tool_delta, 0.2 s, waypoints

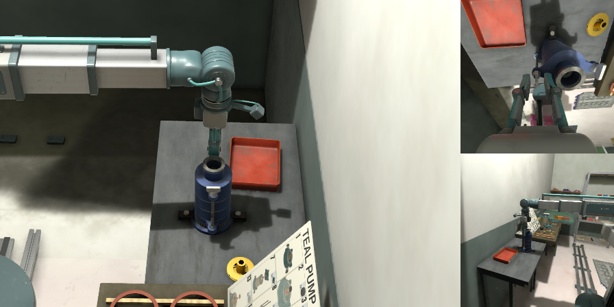R 8 1086 1031, 0 100 0, -8 0 -100, 26. Base. Camera 1252, 3 73 68, 100 -4 0

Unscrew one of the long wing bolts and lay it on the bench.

R500500499500500502500 B500500500
